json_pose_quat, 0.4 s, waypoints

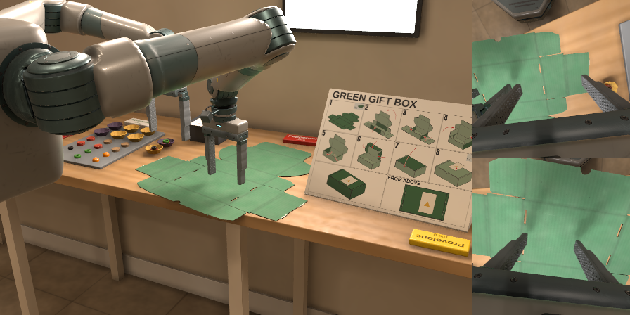R 649 -40 44, 0 1 -100, 0 100 1, 100. L 621 155 140, 0 0 -100, -1 100 0, 128. Base. Camera -347 -951 633, 70 61 -37, 65 -76 -3
{"right": {"position": [0.649, -0.040, 0.044], "rotation": [0.000, 0.001, -1.000, -0.003], "gripper": 0.100}, "left": {"position": [0.621, 0.155, 0.140], "rotation": [0.002, -0.003, 1.000, 0.000], "gripper": 0.128}, "base": [0.000, 0.000, 0.000]}

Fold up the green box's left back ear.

{"right": {"position": [0.647, -0.039, 0.016], "rotation": [0.003, -0.004, -1.000, 0.001]}, "left": {"position": [0.658, 0.173, 0.118], "rotation": [0.001, -0.003, 1.000, -0.001], "gripper": 0.080}}
